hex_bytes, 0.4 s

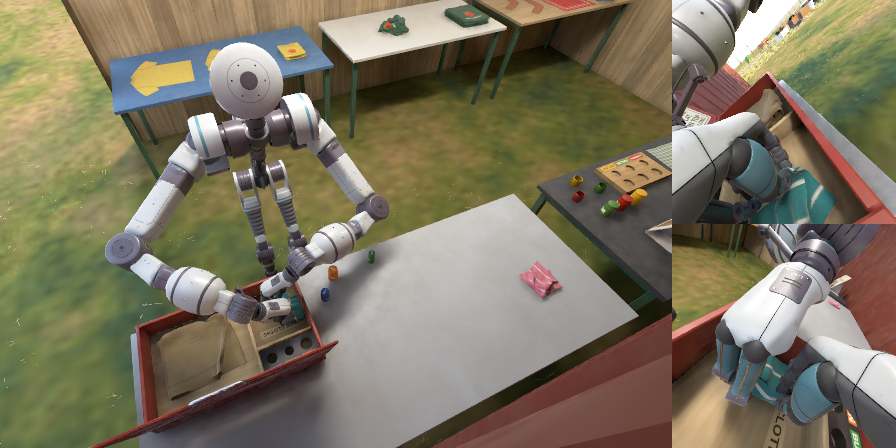R -215 1311 561, -3 100 -1, 92 3 38, 0, tips 22 51 151, 30 70 154, 6 67 153. L -245 1311 635, -2 99 -14, 92 7 37, 0, tips 21 -50 152, 30 -70 154, 6 -69 153. Base. Camera 1369, 0 78 62, 100 0 0

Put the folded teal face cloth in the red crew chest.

80372B8CF800800800FFF8008008008008008008008008008197308DC800800800FFF800800800800800800800800800800800800
